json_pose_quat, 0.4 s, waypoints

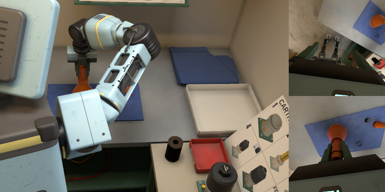R 525 -364 143, 1 1 -100, -25 -97 -1, 29. L 363 -39 381, 0 0 -100, 0 -100 0, 110. Base. Camera -547 -108 1129, 63 -32 -71, -37 -93 9
{"right": {"position": [0.525, -0.364, 0.143], "rotation": [0.003, -0.992, 0.124, -0.004], "gripper": 0.029}, "left": {"position": [0.363, -0.039, 0.381], "rotation": [0.001, 1.000, 0.000, 0.001], "gripper": 0.110}, "base": [0.000, 0.000, 0.000]}

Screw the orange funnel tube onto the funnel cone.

{"right": {"position": [0.525, -0.364, 0.137], "rotation": [0.004, -0.989, 0.149, -0.003], "gripper": 0.020}, "left": {"position": [0.364, -0.039, 0.381]}}
